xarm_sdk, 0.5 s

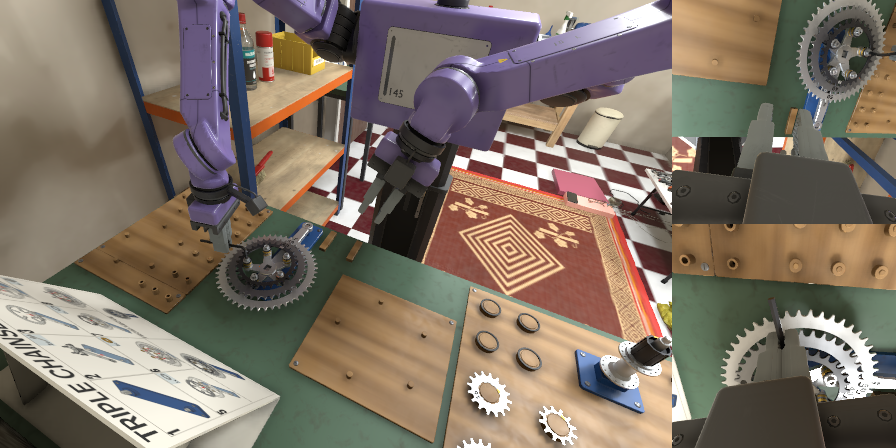R 523 -268 90, 1 -3 -100, -96 -27 -1, 4. L 426 -2 223, 15 -31 -94, 4 -95 32, 22. Base. Camera 840 98 546, -70 -28 -65, -43 90 8
right.set_servo_cartesian([522.8, -268.0, 89.8, -179.7, -1.7, -74.6])
right.set_gripper_position(39)
left.set_servo_cartesian([426.0, -2.0, 222.7, 161.4, -7.7, 4.9])
left.set_gripper_position(195)
base.move(0.0, 0.0, 0.0)

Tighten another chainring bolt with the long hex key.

right.set_servo_cartesian([530.1, -263.4, 92.1, -181.1, -1.7, -65.2])
right.set_gripper_position(0)
left.set_servo_cartesian([422.3, -2.6, 224.3, 161.4, -7.9, 4.9])
base.move(-0.7, 0.0, -0.1)
